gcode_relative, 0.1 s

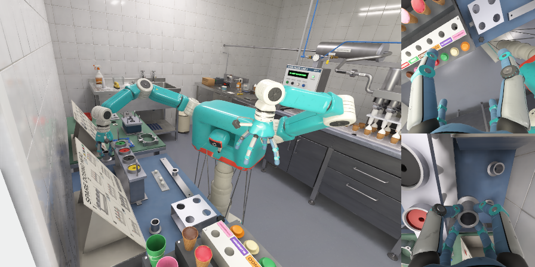R 568 -395 193, 1 0 -100, 43 -90 0, 29, tips 0 -21 123, 21 0 122, 0 22 123, -21 0 122. L 391 322 417, 0 0 -100, 0 -100 0, 126, tips 0 73 123, 73 0 123, 0 -73 123, -73 0 123. Base. Camera 1000 534 736, -73 -55 -39, -63 77 8

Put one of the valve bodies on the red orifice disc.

T1 G91 G1 X-9.4 Y1.6 Z21.9 A0.0 B0.0 C0.0 S14.3
